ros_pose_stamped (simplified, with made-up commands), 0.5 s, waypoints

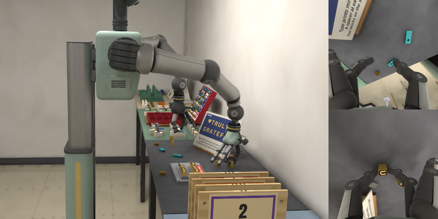R 574 37 29, -4 -2 -100, -88 -47 5, 19, tips 0 -20 144, 23 99 132, 0 16 147, -23 100 132. L 362 298 127, 3 4 -100, -62 -79 -5, 44, tips 0 32 145, 23 -103 129, 0 -30 147, -23 -102 129. Base. Camera 52 -1687 611, 11 98 -19, 99 -11 2
right_pose: {position: {x: 0.5737, y: 0.0371, z: 0.0293}, orientation: {x: 0.857, y: -0.515, z: -0.013, w: 0.022}}
right_gripper: {position: 0.0190}
right_thumb: {thumb_x: 0.0000, thumb_y: -0.0204, thumb_z: 0.1444}
right_index: {index_x: 0.0230, index_y: 0.0989, index_z: 0.1324}
right_middle: {middle_x: 0.0000, middle_y: 0.0163, middle_z: 0.1467}
right_ring: {ring_x: -0.0230, ring_y: 0.0997, ring_z: 0.1318}
left_pose: {position: {x: 0.3616, y: 0.2981, z: 0.1271}, orientation: {x: -0.945, y: 0.327, z: -0.008, w: 0.025}}
left_gripper: {position: 0.0444}
left_thumb: {thumb_x: 0.0000, thumb_y: 0.0319, thumb_z: 0.1447}
left_index: {index_x: 0.0230, index_y: -0.1028, index_z: 0.1290}
left_middle: {middle_x: 0.0000, middle_y: -0.0302, middle_z: 0.1468}
left_ring: {ring_x: -0.0230, ring_y: -0.1019, ring_z: 0.1294}
base: {forward: 0.0000, left: 0.0000, turn_left: 0.000}

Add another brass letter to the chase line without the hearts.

right_pose: {position: {x: 0.5580, y: 0.0343, z: 0.0469}, orientation: {x: 0.899, y: -0.437, z: -0.013, w: 0.030}}
right_gripper: {position: 0.0000}
right_thumb: {thumb_x: 0.0000, thumb_y: -0.0081, thumb_z: 0.1400}
right_index: {index_x: 0.0230, index_y: 0.0947, index_z: 0.1357}
right_middle: {middle_x: 0.0000, middle_y: -0.0022, middle_z: 0.1386}
right_ring: {ring_x: -0.0230, ring_y: 0.0946, ring_z: 0.1359}
left_pose: {position: {x: 0.3617, y: 0.2980, z: 0.1272}, orientation: {x: -0.945, y: 0.327, z: -0.008, w: 0.025}}
left_gripper: {position: 0.0450}
left_thumb: {thumb_x: 0.0000, thumb_y: 0.0319, thumb_z: 0.1446}
left_index: {index_x: 0.0230, index_y: -0.1022, index_z: 0.1289}
left_middle: {middle_x: 0.0000, middle_y: -0.0303, middle_z: 0.1468}
left_ring: {ring_x: -0.0230, ring_y: -0.1020, ring_z: 0.1291}
base: {forward: 0.0001, left: 0.0000, turn_left: 0.000}
